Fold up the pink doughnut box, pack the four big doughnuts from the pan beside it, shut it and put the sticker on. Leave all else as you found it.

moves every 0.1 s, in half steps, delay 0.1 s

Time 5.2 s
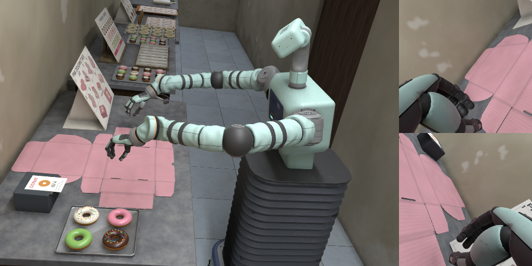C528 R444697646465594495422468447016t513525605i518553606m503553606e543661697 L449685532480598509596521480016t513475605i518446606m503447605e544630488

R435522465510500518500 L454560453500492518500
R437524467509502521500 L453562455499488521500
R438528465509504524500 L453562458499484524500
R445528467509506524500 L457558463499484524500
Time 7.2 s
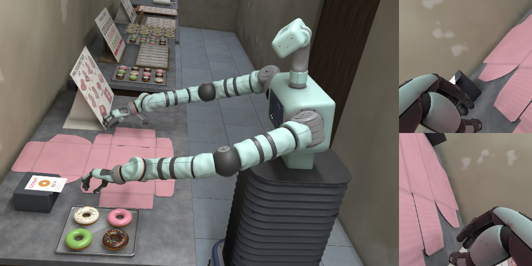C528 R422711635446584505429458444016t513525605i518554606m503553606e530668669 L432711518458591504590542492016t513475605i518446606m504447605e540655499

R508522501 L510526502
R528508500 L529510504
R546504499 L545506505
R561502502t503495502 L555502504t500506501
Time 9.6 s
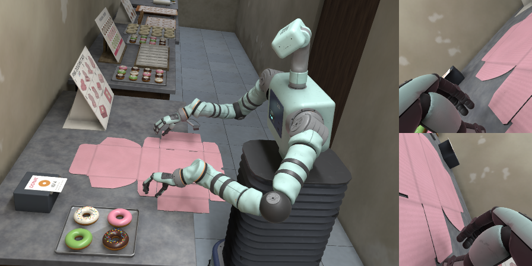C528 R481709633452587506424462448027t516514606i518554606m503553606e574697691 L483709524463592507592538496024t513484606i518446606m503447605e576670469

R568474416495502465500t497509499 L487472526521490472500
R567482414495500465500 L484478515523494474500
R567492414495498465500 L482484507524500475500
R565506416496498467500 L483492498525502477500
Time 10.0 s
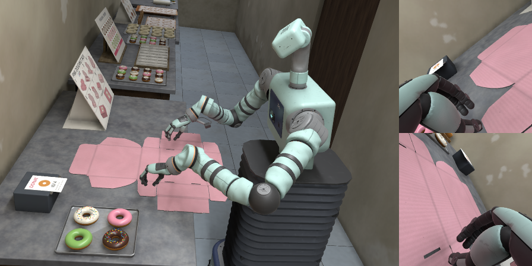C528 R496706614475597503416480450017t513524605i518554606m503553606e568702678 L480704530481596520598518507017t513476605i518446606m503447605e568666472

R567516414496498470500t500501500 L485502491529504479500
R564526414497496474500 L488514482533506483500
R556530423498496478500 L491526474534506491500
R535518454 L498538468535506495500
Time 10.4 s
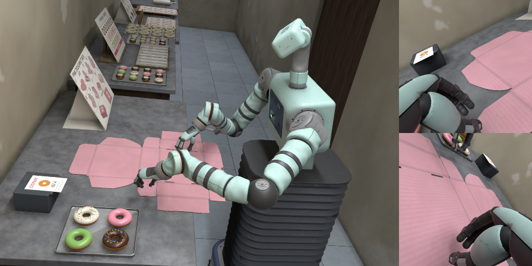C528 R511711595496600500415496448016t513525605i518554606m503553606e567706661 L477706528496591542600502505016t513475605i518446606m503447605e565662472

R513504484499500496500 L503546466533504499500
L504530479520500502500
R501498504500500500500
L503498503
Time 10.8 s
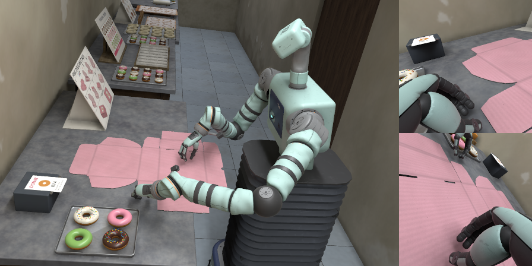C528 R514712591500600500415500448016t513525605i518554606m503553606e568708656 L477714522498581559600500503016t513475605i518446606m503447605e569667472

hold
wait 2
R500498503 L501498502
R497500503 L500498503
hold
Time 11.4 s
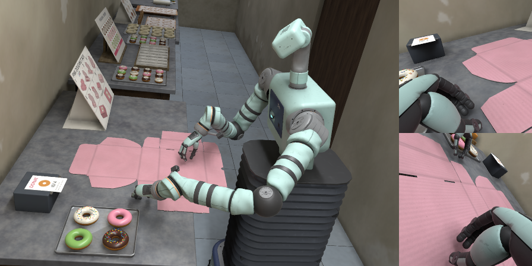C528 R514713591500600500415500448016t513525605i518554606m503553606e568708656 L477714522498581559600500503016t513475605i518446606m503447605e570668472

hold
R503496503
hold
Rt500499500i500502500
Rt500489502i500514501m500507501
Rt498469499i500531497m500524500
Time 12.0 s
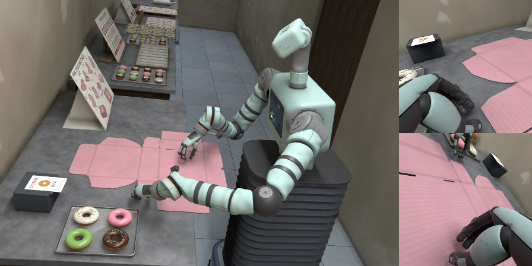C528 R513713591499600500415499448017t513525605i518554606m503553606e568707656 L477714523498581559600500503016t513475605i518446606m503447605e569668472

Rt500454490i500544490m500542493
Rt500458486i500539486m500545487
Rt501471485m500535485
Rt501486489i500514491
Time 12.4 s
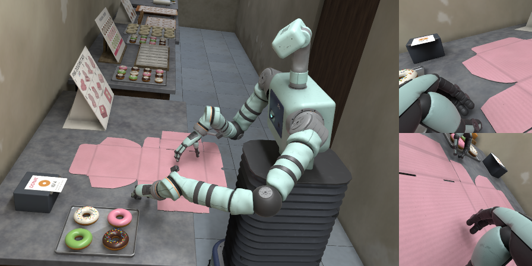C528 R513713591500600500415499448081t512483600i518596599m503592601e568707656 L477714523498581559600500503016t513475605i518446606m503447605e569668472

hold
Rt500498497
R503506500t500499499 Lt500495500i500505500m500505500
R506526501 L503496500t500494500i500506500
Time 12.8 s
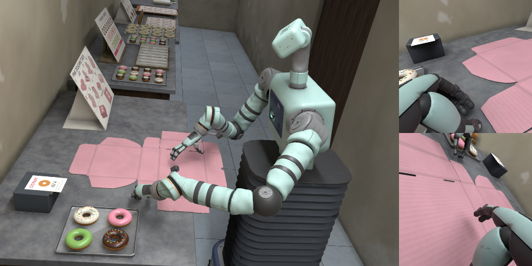C528 R513713591499600500415499448081t513469589i518609590m503610591e568707656 L477714523498581559600500503016t513475605i518446606m503447605e569668472

R506540501 Lt500494500i500506500m500506500
R503536503502500496500 L504494502t500494500i500507500m500506500
R503526503503500497500 Lt500494500i500506500m500506500
R501512502502500512500 L504496502t500494499i500506499m500505499
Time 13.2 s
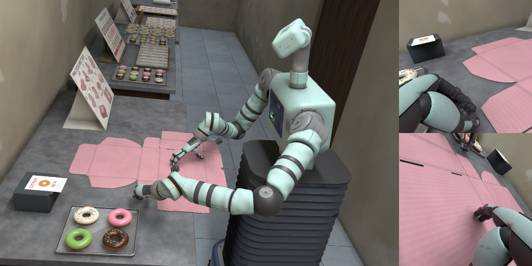C528 R514720591501600501415501448081t513469589i518610590m503611590e570708659 L477714522498581558600500503004t513469605i518453606m503453606e570667472

R501506502499500521500 Lt500493498i499507498
R501504502499500527500m500498502 Lt502484493i499512495m500506497
R501504502498500530500m500498502 Lt501487495i499510496m500504498
R501504502498500530500 Lt501497499i500504499m500501500
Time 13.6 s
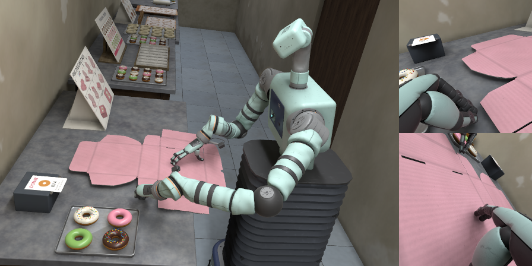C528 R514720591486599501415489448081t513468588i518610590m503612590e573708663 L478714522498581559600500503000t512464604i518458606m503458605e570667472

R501504502499500524500t500501501m500498502 L499498508506500501500i499503499
R500506503497500513500 L498502523521500501500t501498499i499502499
Rm500497502 L498506535534500501500
L497508541537500501500
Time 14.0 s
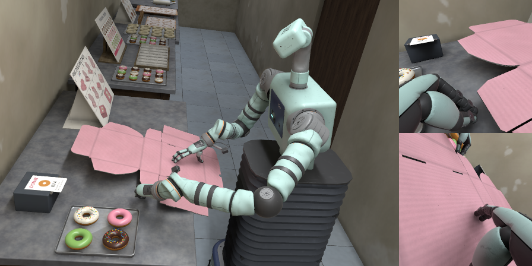C528 R514720591471596500418475448081t513468588i518610590m503612590e576709666 L477714525498576564600500503000t512464604i518458606m503458605e570670473

R497506503500500497500t500501502m500497503e491496505 L499502537534500501500
R497508503501500486500 L503494526521500501500
R496508501501500476500m501496503 L504480520i500501500
R496510501500500472500 L500464526501498502500
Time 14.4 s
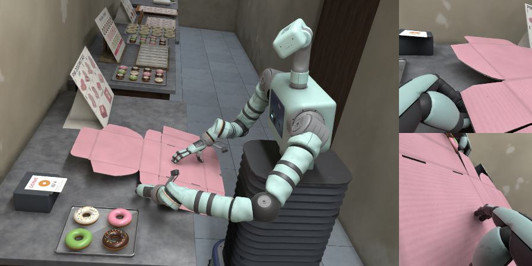C528 R514720591475597500417479448081t513468588i518610590m503612590e575708666 L477714533498560580600500503000t512466604i518459605m503458605e571678478

R497510503501500473500 L498456533
R497510503501500473500 L499458537500498500500
R498510501501500476500m501495503 L500466541
R501508502500500487500 L498474545500498500500e480478501
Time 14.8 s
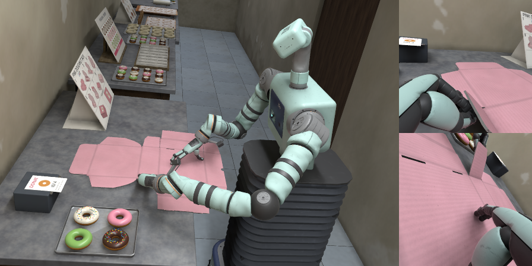C528 R514721591497600501415498448081t513468589i518610590m504612590e571708659 L477706539496559581600500504000t512465604i518458605m503458605e569674476

L497482547500496500500
L498488548497498500500
Rm501494505 L498494548494500499500t500497499
Rm501493505 L496500549490500500500i500501500
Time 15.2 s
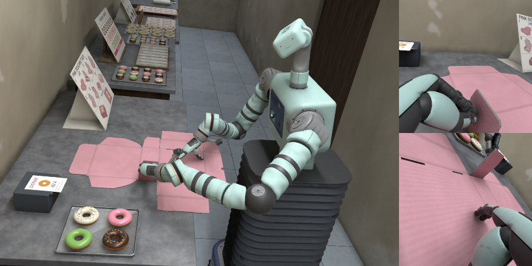C528 R514720591500600500414500448081t513469590i518610589m503612589e571708659 L477703549495560580600500506000t512465604i518458605m503458605e565670477

L498508548489500499500
Rt500500499 L498512545489500499500
Rm501492506 L497518541489500499500
L498524535489500499500
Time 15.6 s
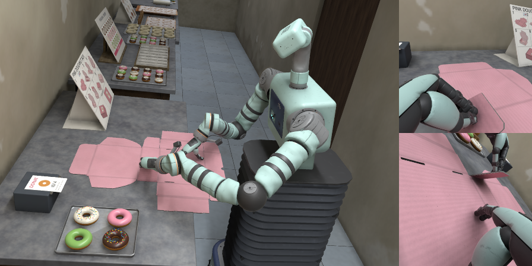C528 R514720591500600500414500448081t513469589i518610589m504612589e571708659 L476705559495566575600500506000t512465604i518458605m503458605e560672483

Ri500499501m500491506 L500526528489500499500
L499530524490500500500i500502499
L500514516490500500500
Rm501491506 L501466502
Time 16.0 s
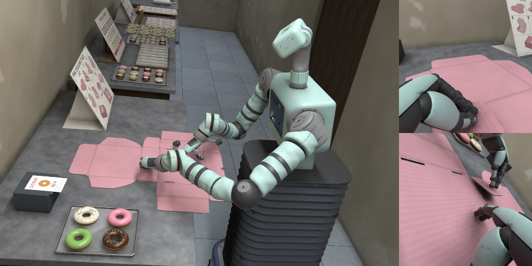C528 R514720591499600500415499448081t513469588i518610590m503612590e571708659 L476711566496572570600500506000t511465604i518458605m503459605e557676489

L501428489
Ri500500499m501490507 L504416479
R501500502t500500501 L503418469i500499500
R501478502 L502422462
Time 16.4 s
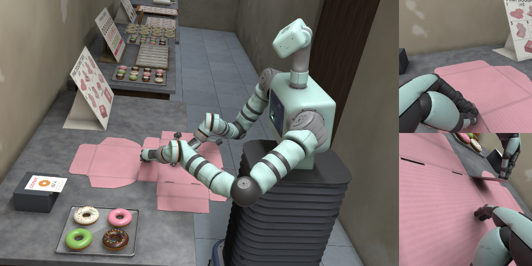C528 R514720591499600500415499448081t513469588i518610590m503612590e571708659 L476700563496574568600500506000t511466604i518460605m503459605e556670485

R497466500503494495500m500489505 L510430458506498498500
R490472498502480496500i500500501m500499500 L527444460518494490500
R483486495499468498500m499506496 L542458460529492484500
R481492495498464501500t500500499m500508495 L552464460533492483500
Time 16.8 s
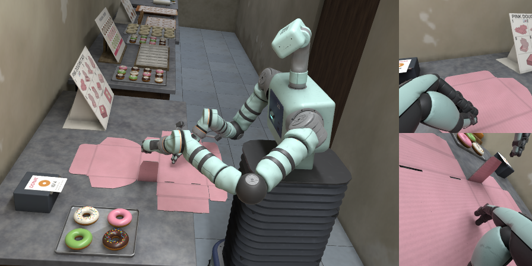C528 R513716591502600501418502442081t513469589i518610589m504602596e567707657 L478685554496569572600497509000t511466604i518460605m503459605e560662477

R479494496498464501500 L560470459534490485500i501499500
R479494496498464501500m500503498 L566476461535490487500
R479492496498464501500 L575480459535490489500t500497499
R481492495497464500500 L582486459535488492500
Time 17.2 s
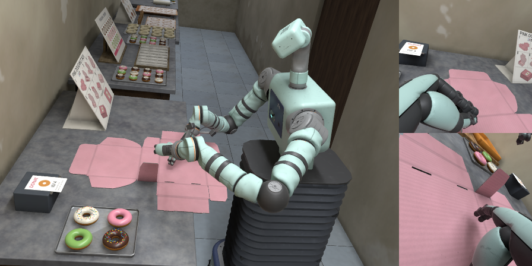C528 R508715590501600501438501422081t513469589i518610590m504610591e560702661 L491678546497549587598483514000t511465604i519460605m503459605e574659466

R481494495497464500500 L592494461537488495500
R479494496498466501500 L599502463537490498500
R483494498498472501500 L605512464537490501500
R493496501498484501500 L606522468535490505500
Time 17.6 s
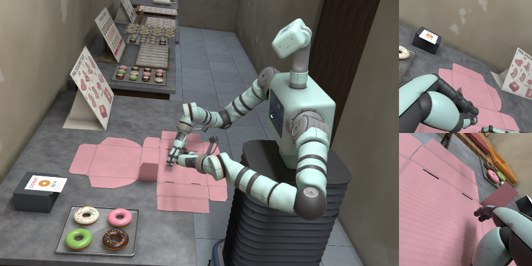C528 R503714588500600500462500408081t513469588i518610590m504610591e552697663 L510676536490525596595475517000t511466604i519460605m503459605e598654457

L606530468532492507500
L604536466529492510500
L601546469526494513500
L593558475521498514500
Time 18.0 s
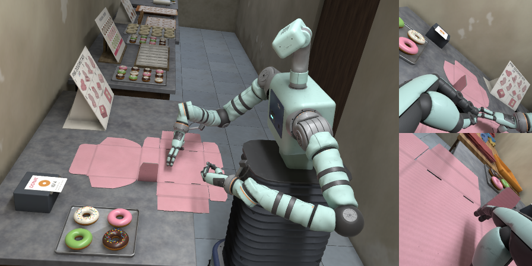C528 R502714588500600499468499405081t513469588i518610590m504610591e551696663 L533681529482501598595475517000t511466604i519460605m503459605e633674467

L584572480518502516500
L570586484512508518500
R500498500 L549594491504516520500
L519602498495522519500i500499500
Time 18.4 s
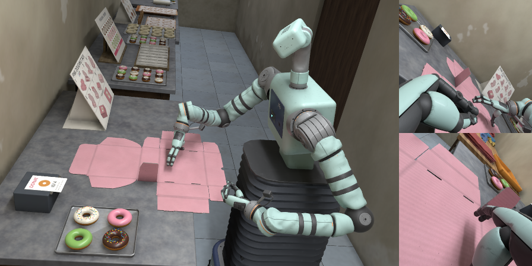C528 R502714588500600499468499405081t513469588i518610590m504610591e551696663 L551696524484486598598484514000t511466604i519460605m503459605e653690493

L491602505488528517500
L469590510483530514500
L464566509482526510500
L479532506488514504500
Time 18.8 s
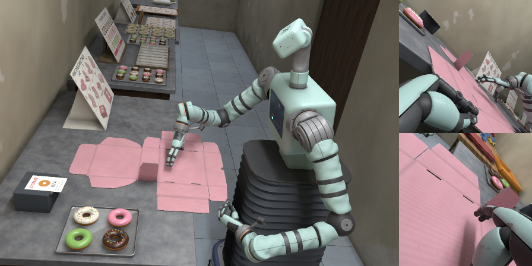C528 R502714588500600500468500405081t513469588i518610590m504610591e551696663 L551718524505491599600498495000t511466604i519460605m503459605e639699494

L495506504
L503498503497500500500
hold
hold
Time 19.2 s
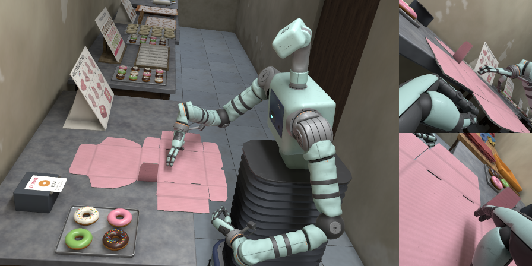C528 R502714588500600499468499405081t513469588i518610590m504610591e551696663 L548723525511496599599500489000t511466604i519460605m503459605e633701493

hold
hold
hold
R503518500 L506506542507498499500
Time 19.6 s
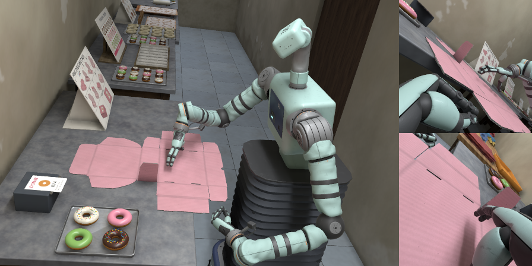C528 R502714588500600500468500405081t513469588i518610590m504610591e551696663 L548723525511496599599500489000t511466604i519460605m503459605e633701493

R502538499 L507514582514496499500
R503532500503500500500 L506516593517494499500
R501520502506500498500 L505512594517496499500
R501516502506500498500 L503506596512496498500
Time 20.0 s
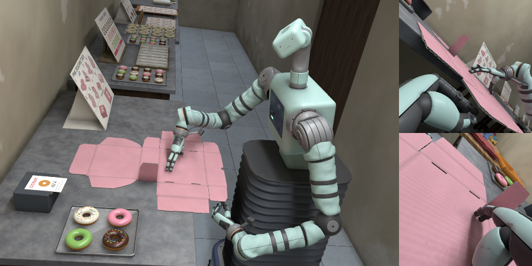C528 R502720588500600501468501405081t513469588i518610590m504611591e553698662 L549725539509487599600500491000t511466604i519460605m503459605e635705502

R501520502509500498500 L500502595507496499500
R500520500m500498503 L496496593
L494494590504498499500
Rm500496505 L494492590504496499500e504508549
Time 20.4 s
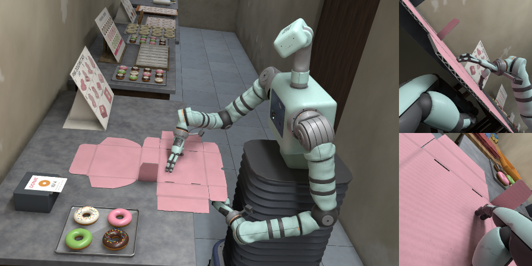C528 R502721588500600501468501405081t513469588i518612589m504613587e553698662 L549726561506481598600500494000t511466604i519460605m503458605e636709516

Rt500500501m500495506 L494490585503496500500e501504533
Ri500497501 L499480550497496500500e507498502
Ri500497502m499494507 L504468515492496499500e517492473
Ri500497502 L509464498487496500500
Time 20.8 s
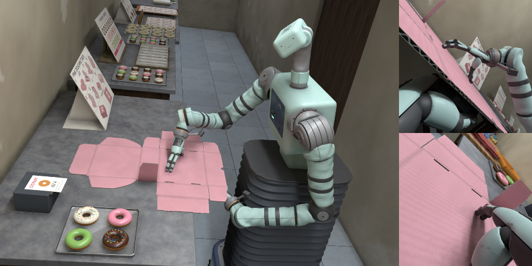C528 R502721588499600500468500405081t513468589i518611589m504613588e553698662 L549723578503479598600500497000t511466604i519460605m503458605e637709523

Rm499493507 L509464495484494500500
Rm499493507 L507464496483494498500
L504462499482494500500
Rm499492507 L503458500474496500500
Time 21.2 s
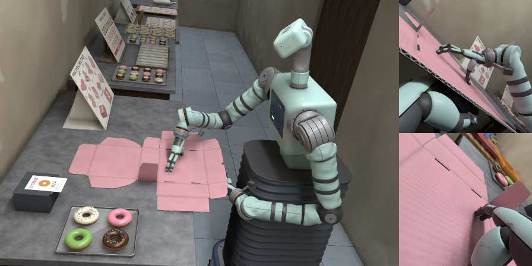C528 R502720588499600501468500405081t513468589i518610589m504613589e553698662 L550717578499490600600499500000t511466604i519460605m503458605e642707517

Rt500501501 L497454500467498501500
Rt500501501 L486452499464500503500e474492446
Ri500498502m500491507 L475454497463502502500e470506486
L463460496462502500500
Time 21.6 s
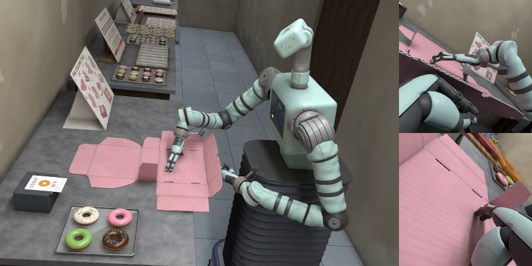C528 R502720588499600501468501405081t512469589i518610589m502613589e553698662 L550708578497512599600500503000t511466604i519460605m503458605e641704506

Rm501489508 L456468497460500499500
Rm502488508 L447474495466504499500
Rm502487508 L441484494472508500500
Rm502486508 L434496495473510499500
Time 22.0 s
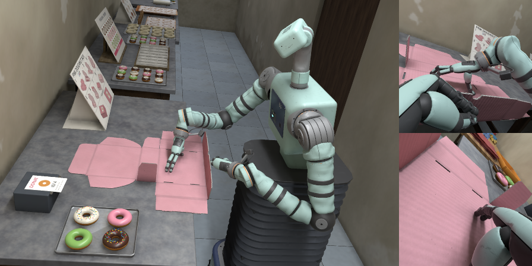C528 R502721588499600500468500405081t512469589i517610590m502614589e553698662 L542701577498537593600500501000t511466604i519460605m503459605e629709508

Ri501498501m502486508 L432506496473512499500t501497499
Rm502485508 L438516497474512500500
Rm503485508 L443522497476510502500
Rm503484508 L455524498478508502500e443496497
